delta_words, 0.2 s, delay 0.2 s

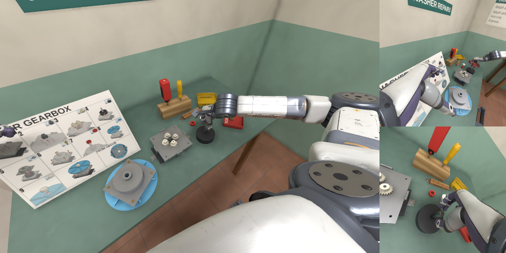R 81 504 466, 0 100 0, -26 0 97, 29, tips 15 25 125, 24 69 126, 7 69 125, -10 40 66, -21 39 59. L -448 271 168, 74 68 2, -3 7 -100, 96, tips 15 12 123, 21 -106 124, 4 -106 125, -13 -107 122, -28 -104 102. Base. Head -28 48. Camera 599, 0 74 67, 100 0 0

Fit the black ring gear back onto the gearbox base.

R down 36 tipaway 0 close 18t500511500i500490500m500492500r500500499l500500500 L right 0t500500500 B500500500 E501500
